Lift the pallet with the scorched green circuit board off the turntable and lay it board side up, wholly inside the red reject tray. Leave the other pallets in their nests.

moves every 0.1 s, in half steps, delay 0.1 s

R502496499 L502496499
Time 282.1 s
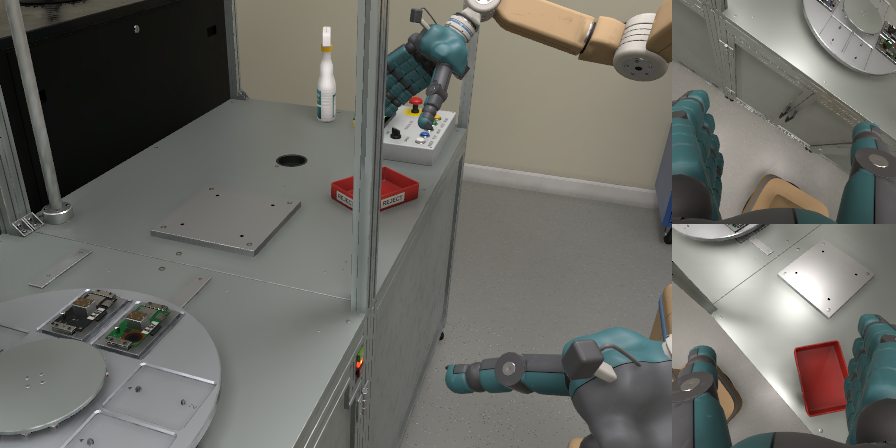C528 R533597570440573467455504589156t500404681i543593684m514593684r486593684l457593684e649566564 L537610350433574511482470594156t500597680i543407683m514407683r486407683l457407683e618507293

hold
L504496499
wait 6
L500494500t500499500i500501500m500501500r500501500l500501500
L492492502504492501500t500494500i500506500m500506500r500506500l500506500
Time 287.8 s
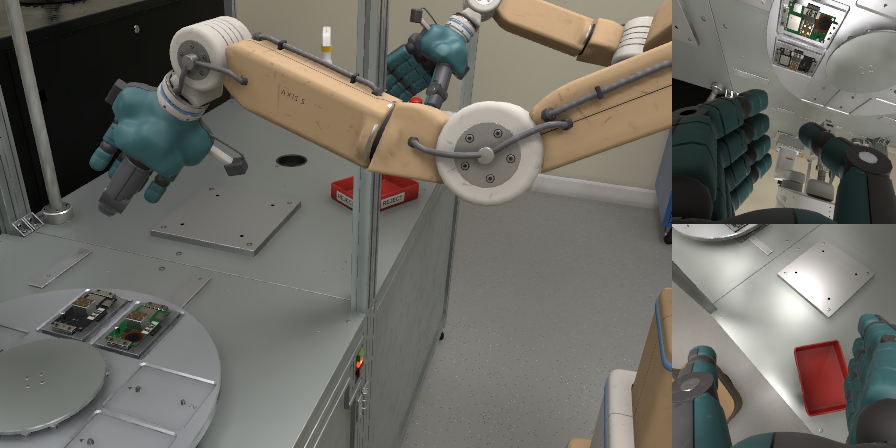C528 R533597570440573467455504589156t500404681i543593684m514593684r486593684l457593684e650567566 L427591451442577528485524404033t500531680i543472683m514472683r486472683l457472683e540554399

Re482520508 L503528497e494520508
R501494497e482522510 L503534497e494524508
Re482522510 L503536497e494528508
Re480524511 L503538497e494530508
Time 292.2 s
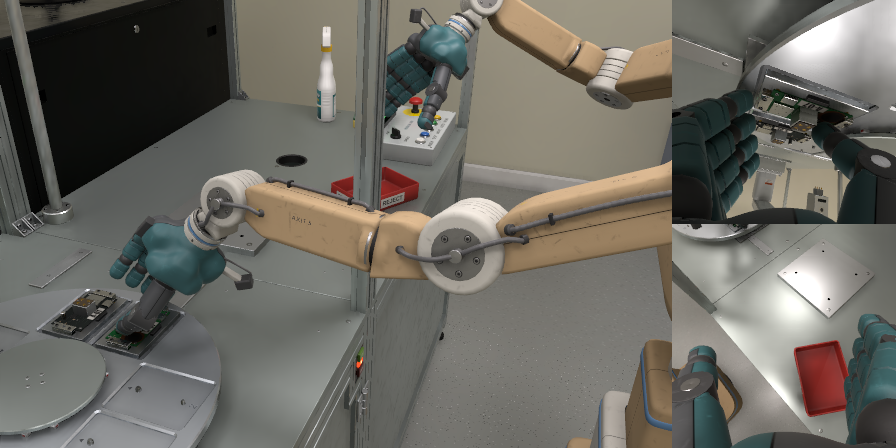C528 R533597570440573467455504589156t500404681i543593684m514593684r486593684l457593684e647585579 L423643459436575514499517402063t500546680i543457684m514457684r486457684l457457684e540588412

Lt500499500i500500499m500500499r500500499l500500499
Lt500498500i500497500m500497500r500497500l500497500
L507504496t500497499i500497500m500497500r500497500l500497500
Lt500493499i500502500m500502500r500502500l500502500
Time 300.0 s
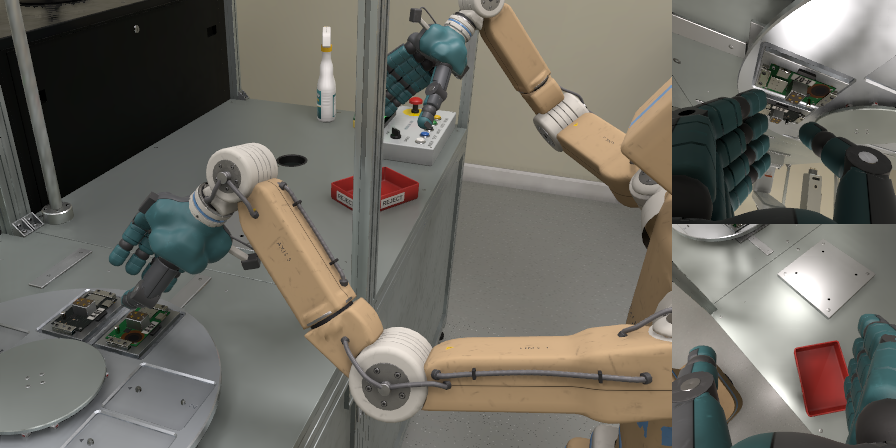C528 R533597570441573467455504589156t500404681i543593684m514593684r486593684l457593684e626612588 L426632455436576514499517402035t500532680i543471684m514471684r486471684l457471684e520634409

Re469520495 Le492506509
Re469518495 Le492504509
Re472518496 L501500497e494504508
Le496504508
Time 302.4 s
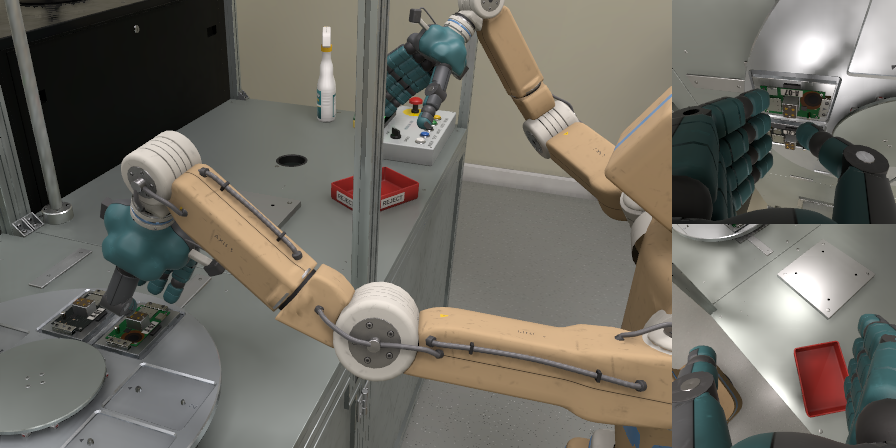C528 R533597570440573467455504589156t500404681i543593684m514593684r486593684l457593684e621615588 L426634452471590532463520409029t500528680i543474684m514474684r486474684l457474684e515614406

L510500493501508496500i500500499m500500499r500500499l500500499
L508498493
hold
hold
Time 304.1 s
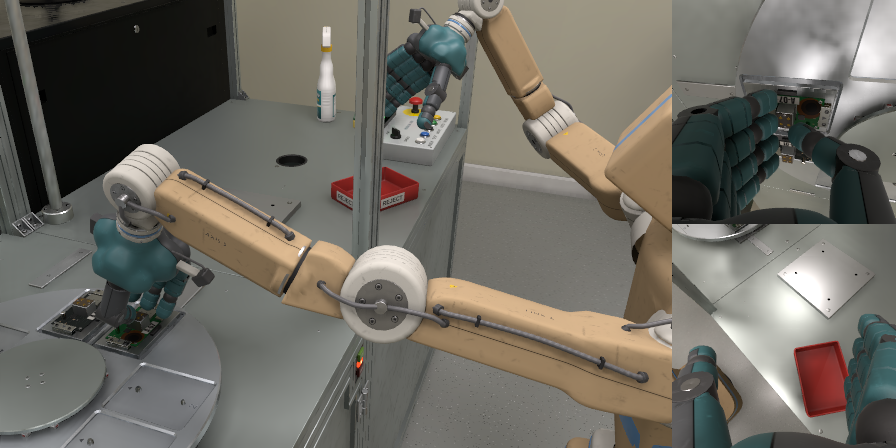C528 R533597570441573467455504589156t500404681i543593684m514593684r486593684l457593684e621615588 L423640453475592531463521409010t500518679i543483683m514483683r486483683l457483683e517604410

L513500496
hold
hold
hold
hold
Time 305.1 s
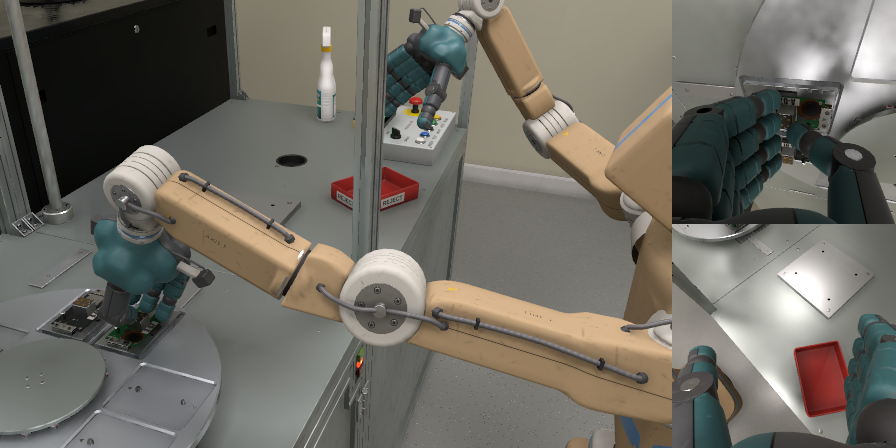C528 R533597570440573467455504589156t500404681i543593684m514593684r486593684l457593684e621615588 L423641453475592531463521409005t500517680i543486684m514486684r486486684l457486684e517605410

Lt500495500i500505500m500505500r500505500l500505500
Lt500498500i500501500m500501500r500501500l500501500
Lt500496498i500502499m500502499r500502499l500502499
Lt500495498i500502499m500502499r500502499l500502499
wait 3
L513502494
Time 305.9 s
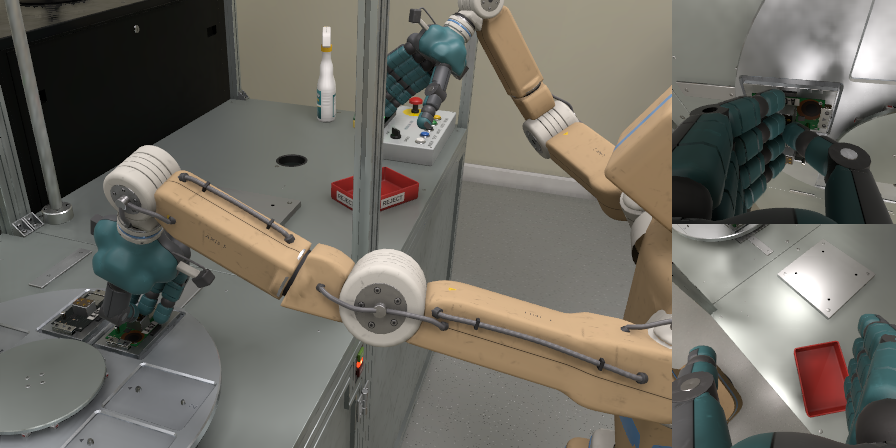C528 R533597570441573467455504589156t500404681i543593684m514593684r486593684l457593684e621615588 L423641453475592531463521409000t500512680i543491683m514491683r486491683l457491683e517605410

L513506494
L511508494
L511508496
L511508496
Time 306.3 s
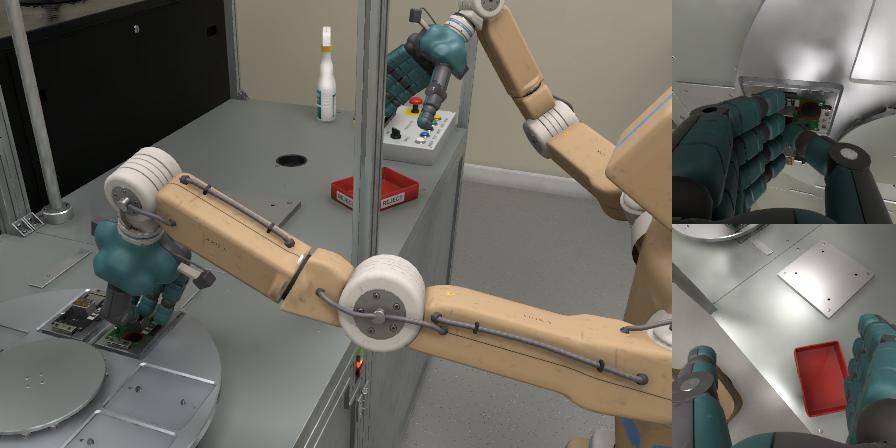C528 R533597570440573467455504589156t500404681i543593684m514593684r486593684l457593684e621615588 L423641453475592532463521409000t500512680i543491683m514491683r486491683l457491683e516606410

L511508496500500500500
hold
hold
Lt500494498i500503499m500503499r500503499l500503499
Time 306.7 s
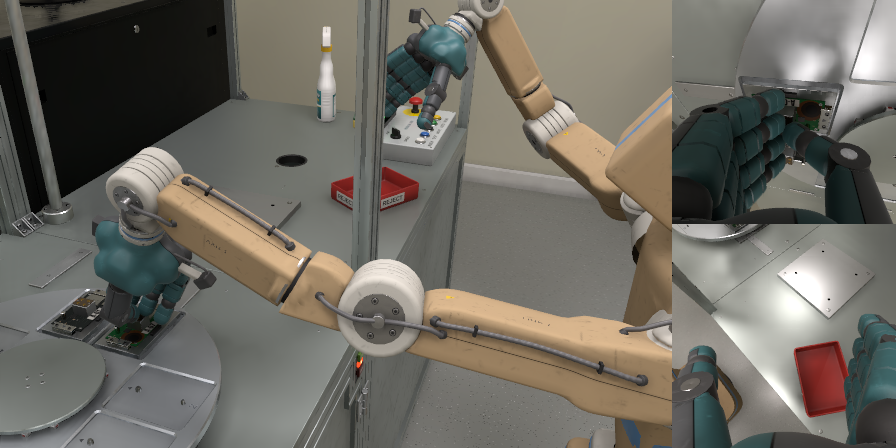C528 R533597570440573467455504589156t500404681i543593684m514593684r486593684l457593684e621615587 L423641453474591531464521409000t500512680i543491683m514491684r486491683l457491683e516608409

Lt500487495i500506498m500506498r500506498l500506498
Lt500480490i500509496m500509496r500509496l500509496
Lt500479489i500510496m500510496
Lr500510496l500510496
L511506494
L511500494
L511492494
L513484496
L515480495500500500500
L515484495
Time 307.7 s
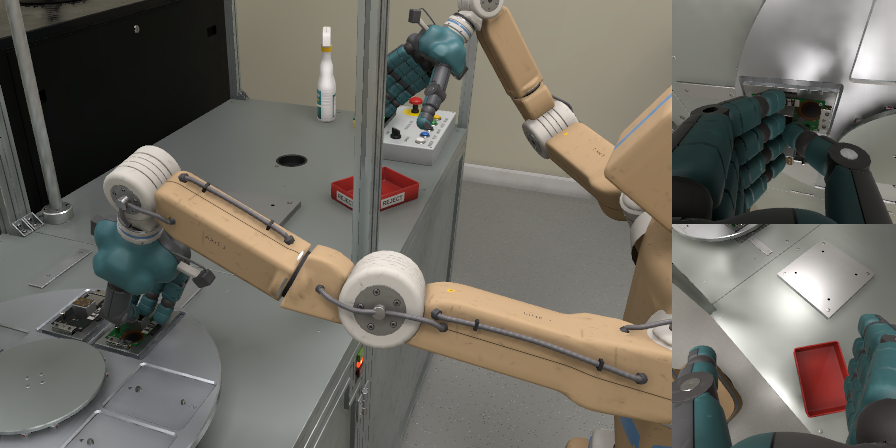C528 R533597570441573467455504589156t500404681i543593684m514593684r486593684l457593684e621615588 L423640453475592531464521409000t500512680i543491684m514491684r486491684l457491684e517605410

hold
L513498494
Lr500507497l500507497
hold
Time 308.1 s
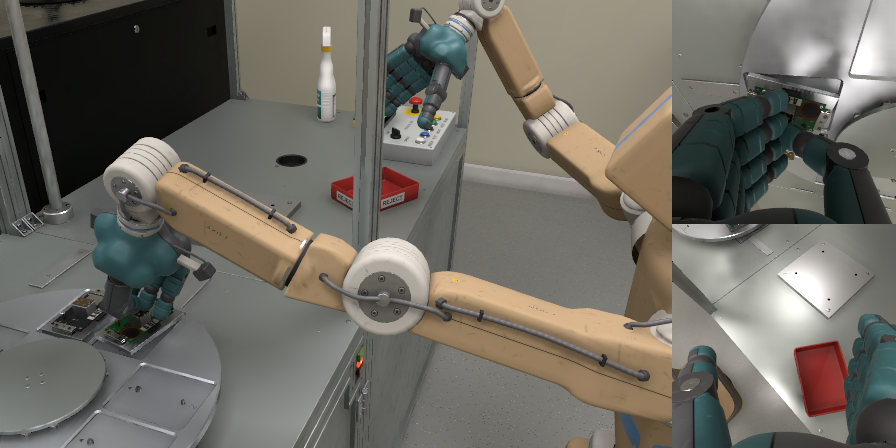C528 R533597570440573467455504589156t500404681i543593684m514593684r486593684l457593684e621615588 L424638453475592531464521409000t500508678i543494683m514494683r486494683l457494683e518601411

hold
hold
Le507482510
L511494496501500502500e518446517
L515500495500500500500t500488494i500505498m500505498r500505498l500505498e513458515
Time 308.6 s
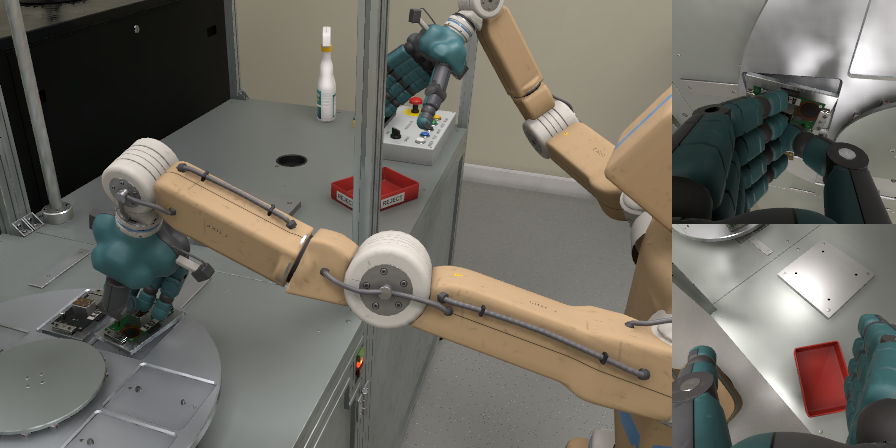C528 R533597570441573467455504589156t500404681i543593684m514593684r486593684l457593684e621615588 L423638453476592531464521409000t500508678i543494683m514494683r486494683l457494683e518599411

L517502495500500500500t500493497i500503499m500502499r500502499l500503499e504492507
Lt500499500i500501500m500499500r500499500l500501500
Lt500503501i500499501m500497501r500497501l500499501
L513500494i500499500l500499500
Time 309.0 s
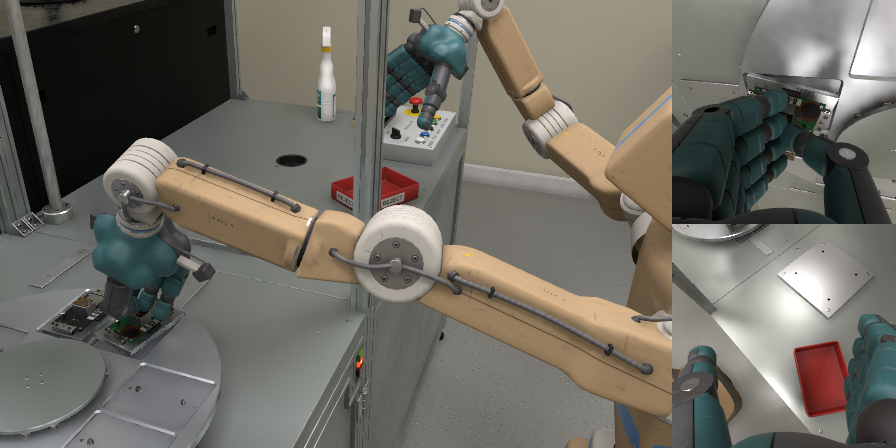C528 R533597570440573467455504589156t500404681i543593684m514593684r486593684l457593684e621615587 L424638453476592531464521409000t500509679i543493683m514493683r486493683l457493683e521591413

L520508489499498496500t500505500i500497500m500496500r500496500l500497500e482558491
L517486493501500502500t500514502i500487501m500486501r500486501l500487501e474582485
L518472492503494503500t500525502i500477501m500480501r500480501l500477501
L527460491506482498500t500525501i500482500m500476500r500476500l500482500
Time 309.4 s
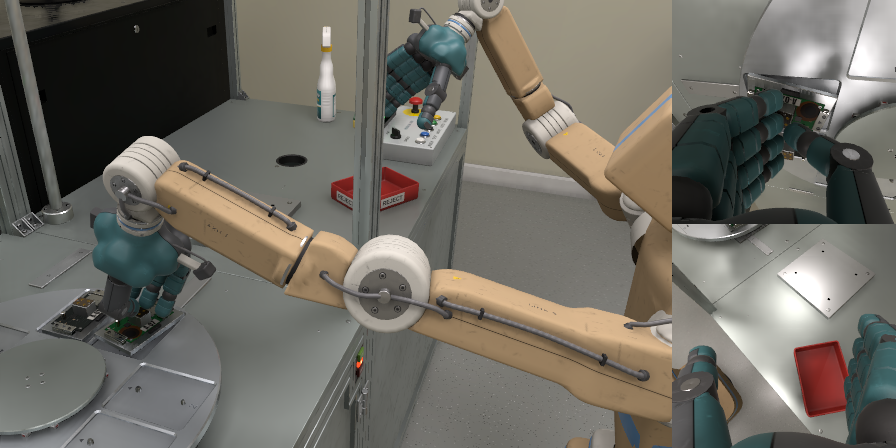C528 R533598570441573467455504589156t500404681i543593684m514593684r486593684l457593684e621616587 L424636453475592531464521409005t500516680i543485684m514485684r486485684l457485684e518600411

L527468493507464489500t500521500i500486499m500482499r500482499l500486499
L518480496510444484500i500490499m500489499r500489499l500490499
L513492500514428479500m500494500r500494500
L510496499516416478500t500503500m500497500r500497500
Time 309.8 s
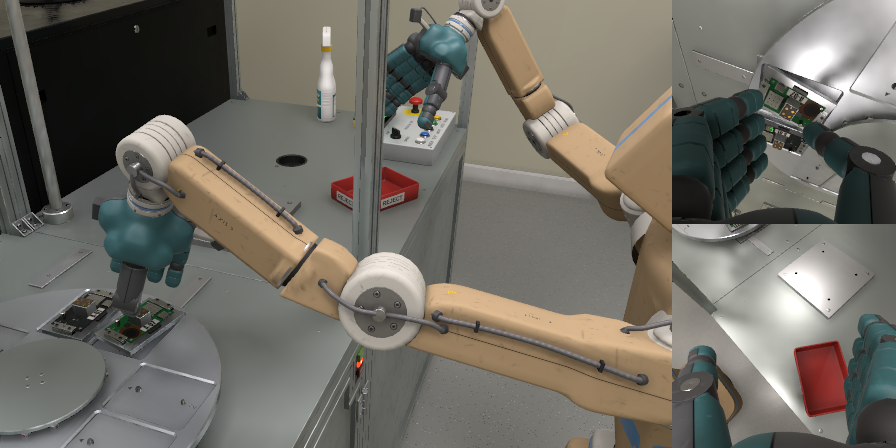C528 R533597570440573467455504589156t500404681i543593684m514593684r486593684l457593684e621615588 L427631452473592528490527404043t500536681i543467683m514467683r486467683l457467683e516605409

L510494499517412480500
L510494499517410482500
L510494499519410486500
L510496499521410487500
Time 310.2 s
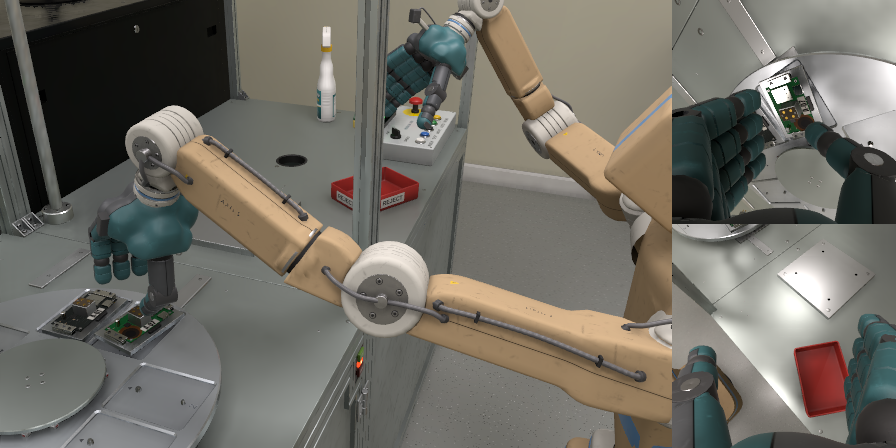C528 R533597570441573467455504589156t500404681i543593684m514593684r486593684l457593684e621615587 L427630453471594520560534428049t500539681i543464683m514464683r486464683l457464683e517603413

L510500499521410487500
L510500499522410489500
L510498499523410493500
L510502497523410495500
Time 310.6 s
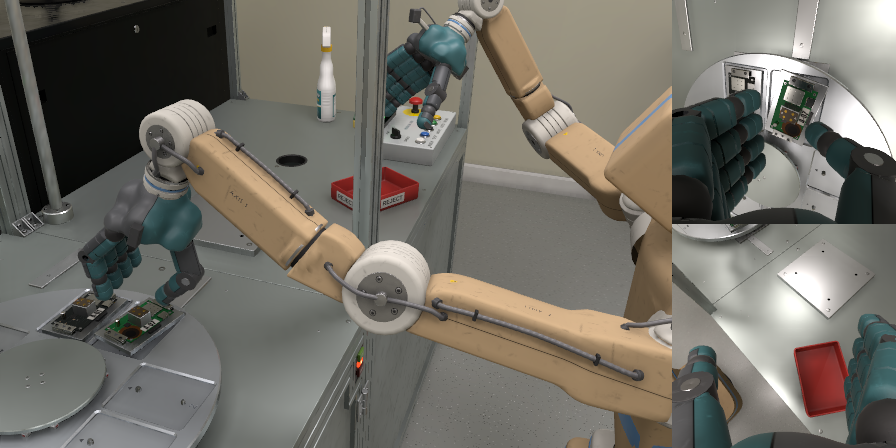C528 R533597570440573467455504589156t500404681i543593684m514593684r486593684l457593684e621615587 L428630453467594512593534488049t500539681i543464683m514464683r486464683l457464683e518605416

L508500499523410495500
L508502499524414497500
L508502499523422499500
L508502498521428500500
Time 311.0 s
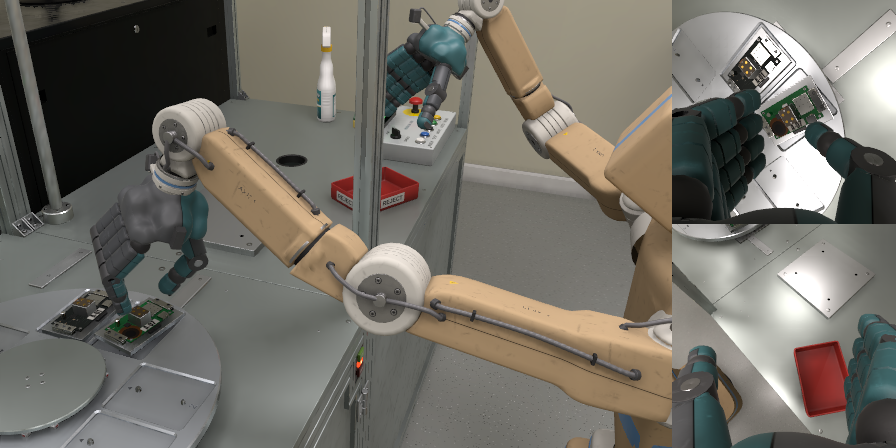C528 R533597570440573467455504589156t500404681i543593684m514593684r486593684l457593684e621615587 L428631454464593505580528553049t500539681i543464683m514464683r486464683l457464683e518607418

L508502498519436500500
L508500498515446501500
L508502498511464503500
L506498498505484503500
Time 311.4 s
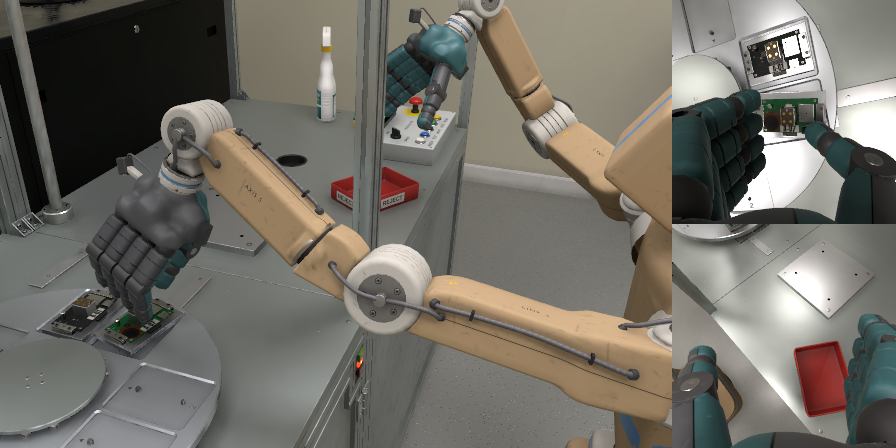C528 R533597570441573467455504589156t500404681i543593684m514593684r486593684l457593684e621615587 L428631454462593500548520585049t500539681i543464683m514464683r486464683l457464683e519608420

L505500496502496499500
hold
hold
hold
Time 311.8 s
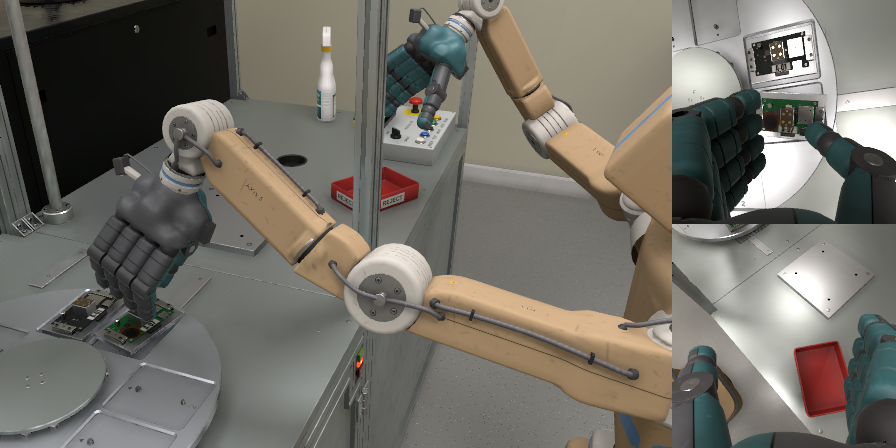C528 R533597570440573467455504589156t500404681i543593684m514593684r486593684l457593684e620615587 L428631454462593500545519587049t500539681i543464683m514464683r486464683l457464683e519608421

hold
hold
L504498494
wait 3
L505500496t500494500i500505500m500505500r500505500l500505500
L503504497t500488500i500511500m500511500r500511500l500511500
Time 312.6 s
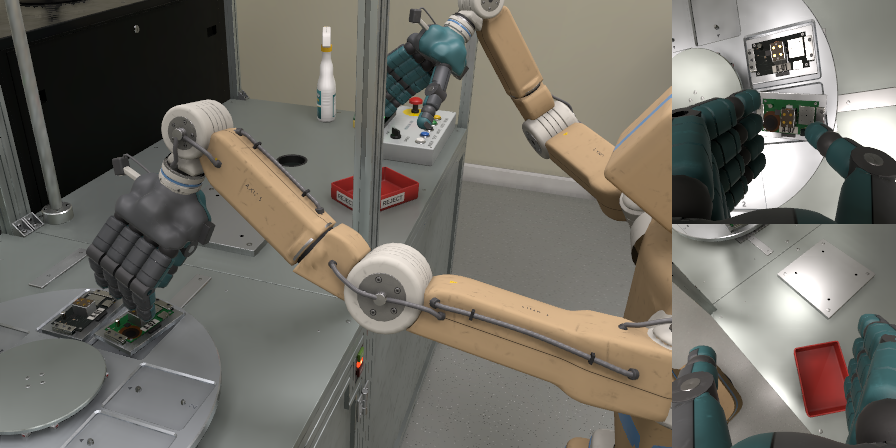C528 R533597570440573467455504589156t500404681i543593684m514593684r486593684l457593684e621615587 L428631454462593500545519587049t500539681i543464683m514464683r486464683l457464683e519608420

L501508497t500488500i500512500m500512500r500512500l500512500
L499510496t500488500i500512500m500512500r500512500l500512500
L499510496502500499500t500497499i500501500m500501500r500501500l500501500
L501510497t500490497i500503499m500503499r500503499l500503499
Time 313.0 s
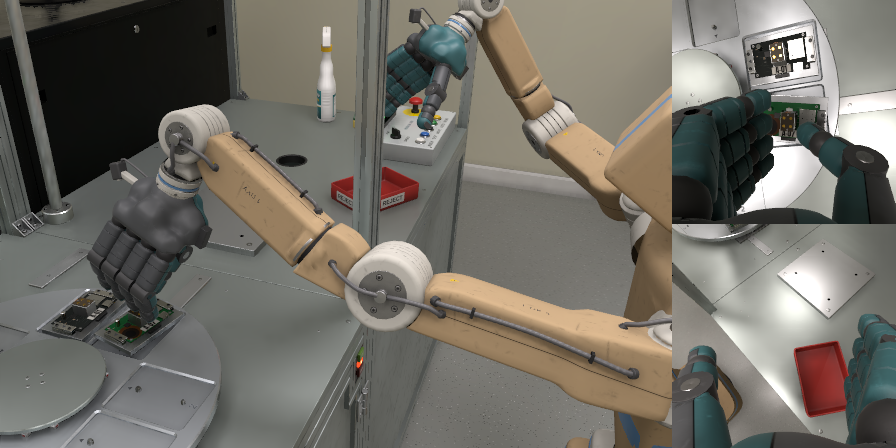C528 R533597570440573467455504589156t500404681i543593684m514593684r486593684l457593684e621615587 L427634454462593500545519587025t500528681i543477683m514477683r486477683l457477683e519608421

L501508497500500500500t500496500i500504500m500504500r500504500l500504500
L501510497499500498500t500496500i500505500m500505500r500505500l500505500
L503508495t500498501
Re486508496 L490448516507504515500t500496499e534404521
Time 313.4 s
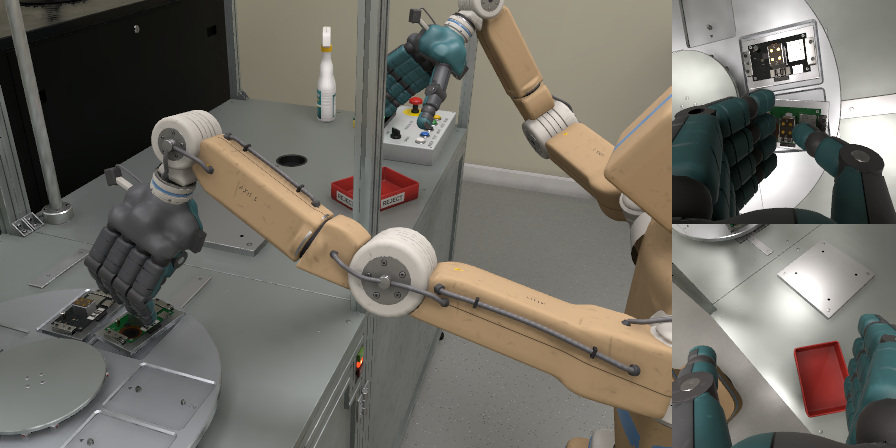C528 R533597570440573467455504589156t500404681i543593684m514593684r486593684l457593684e621615587 L425636455464593500545518587017t500523680i543480683m514480683r486480683l457480683e520603422

L508510493500500500500t500488496i500504499m500504499r500504499l500504499e527426519
L540584462493494479500t500499500i500501500m500501500r500501500l500501500e491536497
L515548482498498494500t500495498i500503499m500503499r500503499l500503499e469596489
L495486504t500504502i500499501m500499501r500499501l500499501
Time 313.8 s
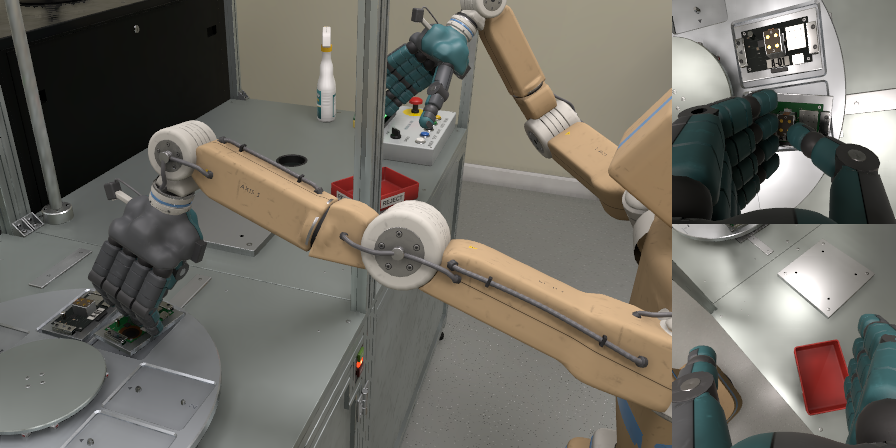C528 R534597570440573467455504589156t500404681i543593684m514593684r486593684l457593684e621615587 L426642454469595498545516588009t500517678i543482683m514482683r486482683l457482683e523595424

hold
R508494498 L515506493
hold
L512502492
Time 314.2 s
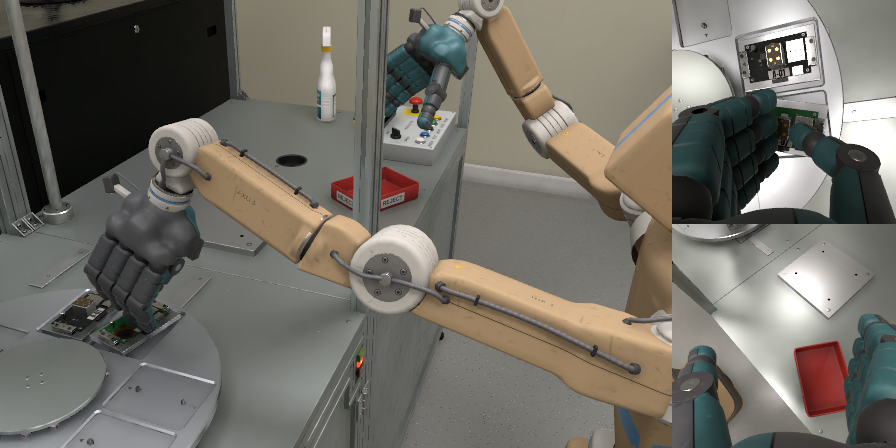C528 R533597570440573467455504589156t500404681i543593684m514593684r486593684l457593684e621615587 L424639455464593500545517587013t500520680i543482684m514482684r486482684l457482684e521603423

R501498497
hold
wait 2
Lt500496501i500506500m500506500r500506500l500506500
hold
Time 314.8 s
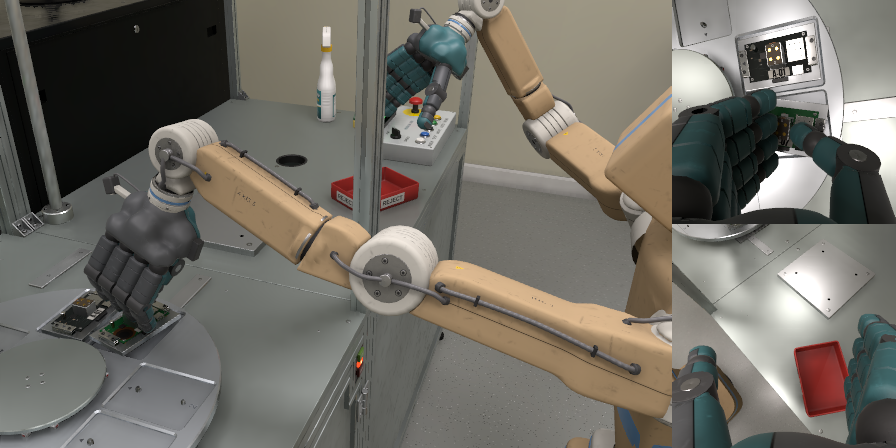C528 R533597570441573467455504589156t500404681i543593684m514593684r486593684l457593684e621615587 L424639455464593500545517587014t500521680i543482684m514482684r486482684l457482684e521603422

Lt500495500i500506500m500506500r500506500l500506500
Lt500494500i500506500m500506500r500506500l500506500
Lt500494500i500506500m500506500r500501500l500506500
Lt500494500
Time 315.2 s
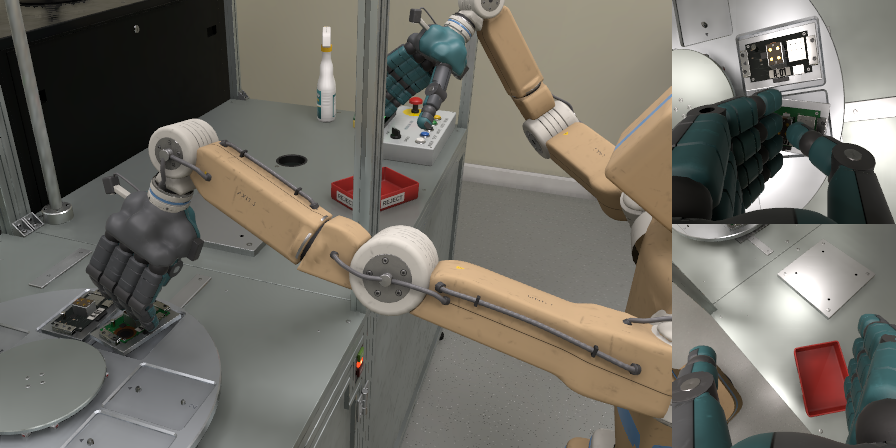C528 R533597570440573467455504589156t500404681i543593684m514593684r486593684l457593684e621615587 L424639455464593500545518587004t500517681i543487684m514487684r486487684l457487684e521603422

Lt500499499i500501499m500501499r500501499l500501499
Lt500498498i500502499m500502499r500502499l500502499
Lt500498498
hold
hold
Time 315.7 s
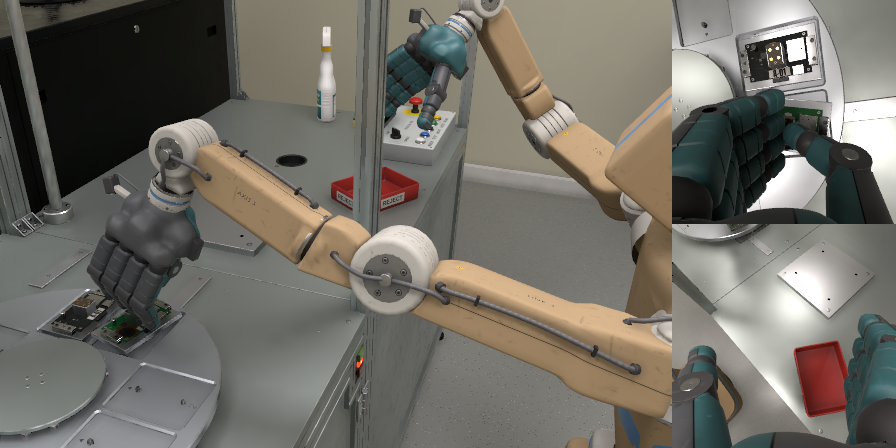C528 R533597570441573467455504589156t500404681i543593684m514593684r486593684l457593684e621615587 L424639455464593500545518587000t500513680i543490684m514490684r486490684l457490684e521603422

Lt500497499
hold
hold
Lr500502499
Li500502499m500502499l500502499
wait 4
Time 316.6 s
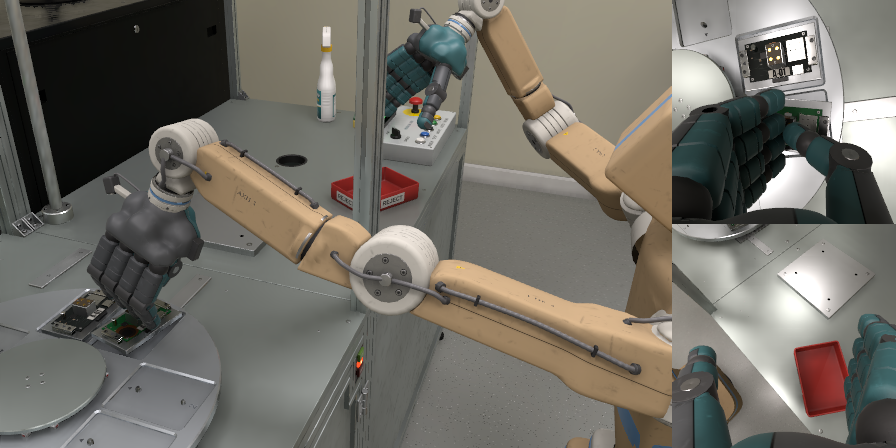C528 R533597570440573467455504589156t500404681i543593684m514593684r486593684l457593684e621615587 L424639455464593500546518587000t500513680i543491683m514491683r486491683l457491683e521603422

hold
L511504494
L511506494
L511508494
L511510494
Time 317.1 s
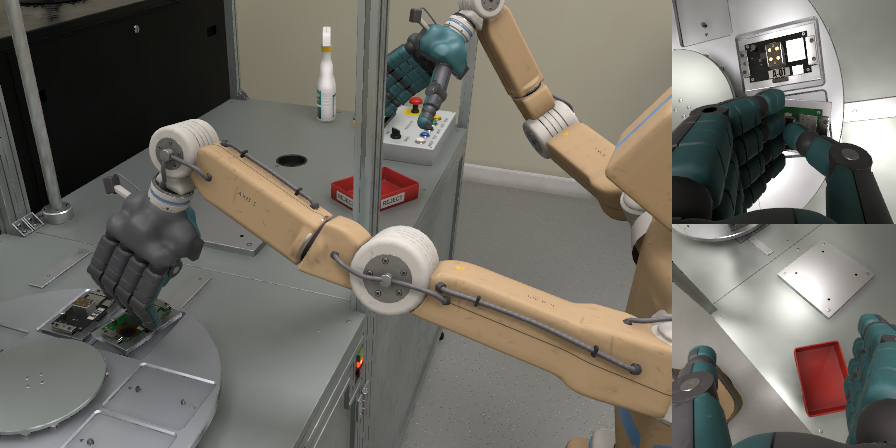C528 R533597570440573467455504589156t500404681i543593684m514593684r486593684l457593684e621615587 L424639455464593500545518587000t500513680i543491683m514491683r486491683l457491683e521603422

hold
hold
hold
Lt500492496i500504498m500504498r500504498l500504498
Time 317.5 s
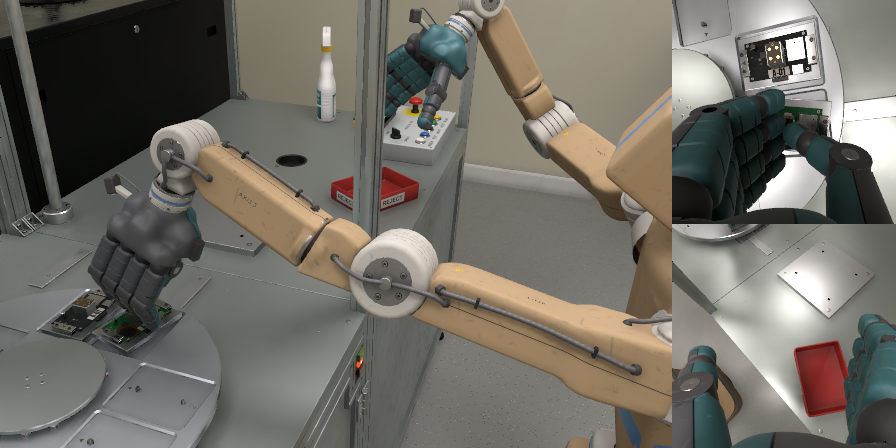C528 R533597570440573467455504589156t500404681i543593684m514593684r486593684l457593684e621615587 L424639455464593500545518587000t500513680i543491683m514491683r486491683l457491683e520604422

Lt500485493i500507497m500507497r500507497l500507497
Lt500481490i500508496m500508496r500508496l500508496
hold
hold
hold
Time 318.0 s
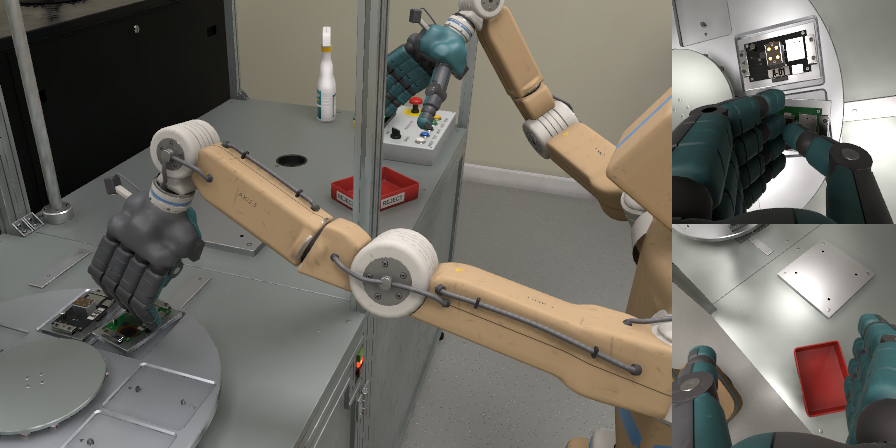C528 R533597570440573467455504589156t500404681i543593684m514593684r486593684l457593684e620616587 L424639455464593500546518587000t500513679i543491683m514491683r486491683l457491683e520604422

L509502495
L510494493
L510490493
L498434513505504515500e531414519
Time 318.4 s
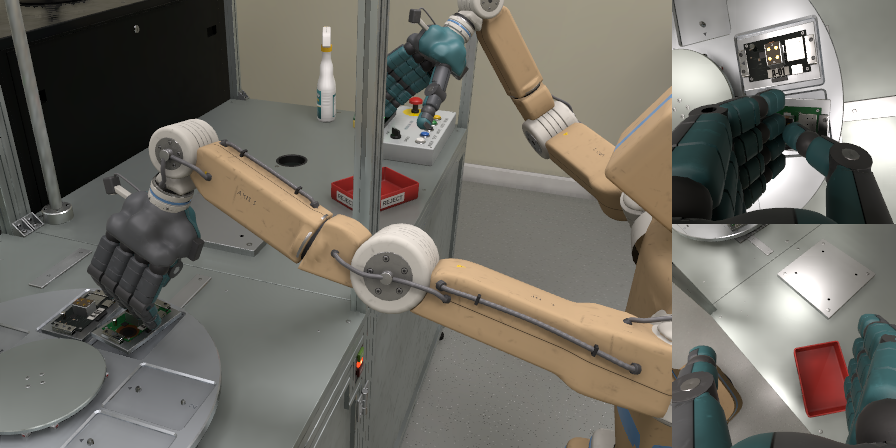C528 R533597570441573467455504589156t500404681i543593684m514593684r486593684l457593684e620616587 L424639455465593500546518587000t500512679i543491683m514491683r486491683l457491683e521602423

Re486508496 L515486493501500502500e528418516
L530508482
L519538479t500487493i500506498m500506498r500506498l500506498
hold
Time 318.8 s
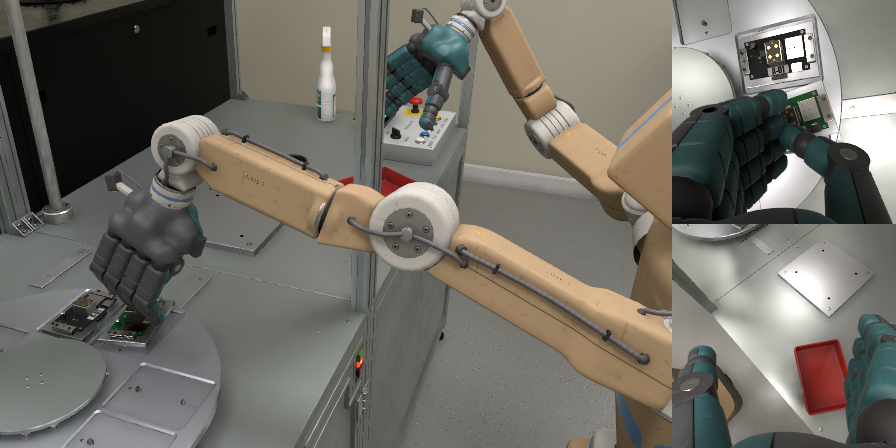C528 R533597570440573467455504589156t500404681i543593684m514593684r486593684l457593684e621616588 L425638455464593500546517587000t500508677i543493682m514493682r486493682l457493682e526589425

L514498491
L529536474496496489500e465592484
L520478491501500502500t500486493
L515460495t500488494i500505498m500505498r500505498l500505498
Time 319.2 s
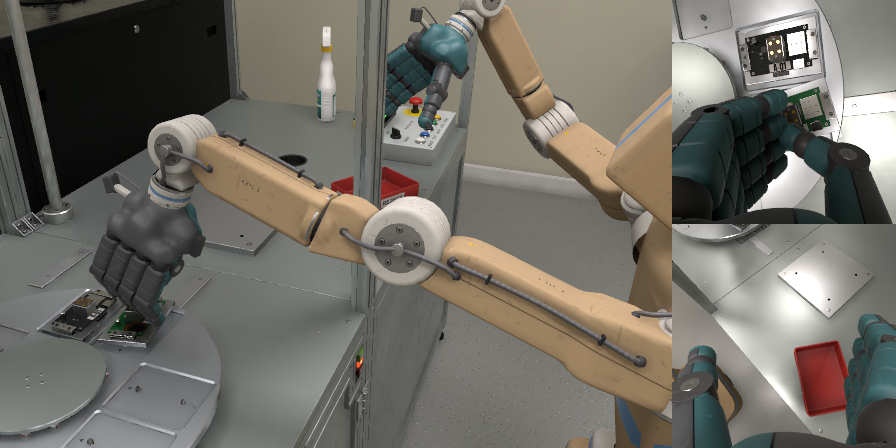C528 R534597570440573467455504589156t500404681i543593684m514593684r486593684l457593684e621615587 L426640453468595498545517588000t500508677i543493682m514493682r486493682l457493682e524593424

L520450496t500494497i500503499m500502499r500502499l500503499
R506496498 L522480489t500499500i500501500m500499500r500499500l500501500
L517482493t500504502i500499501m500497501r500497501l500499501
L513494494t500505502i500498501m500497501r500497501l500498501
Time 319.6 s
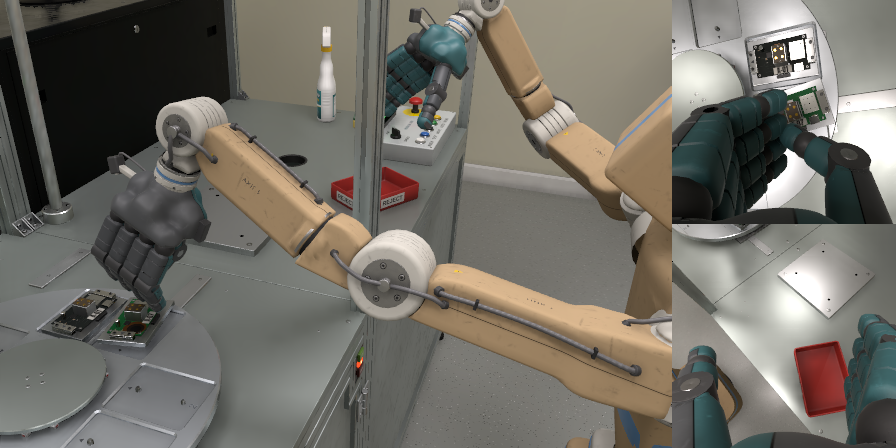C528 R533597570440573467455504589156t500404681i543593684m514593684r486593684l457593684e621615587 L427630454463593500545518587000t500509678i543493682m514493682r486493682l457493682e520604421

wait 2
Lt500499500i500502500m500501500r500501500l500502500
Lt500494497i500503499m500502499r500502499l500503499
Lt500506504i500491504m500490504r500490504l500491504
Lt500534511i500469508m500468508r500468508l500469508
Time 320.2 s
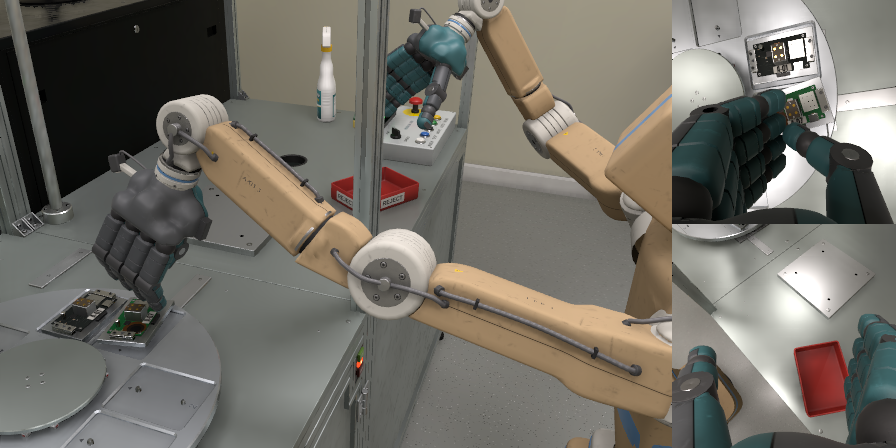C528 R533597570440573467455504589156t500404681i543593684m514593684r486593684l457593684e621615588 L428630454464593500545518587000t500512679i543492683m514492683r486492683l457492683e520603421

Lt500562510i500435506m500435506r500435506l500435506
Lt500570502i500437501m500437501r500437501l500437501
Lt500558495i500455497m500455497r500455497l500455497
Li500476495m500476495r500476495l500476495
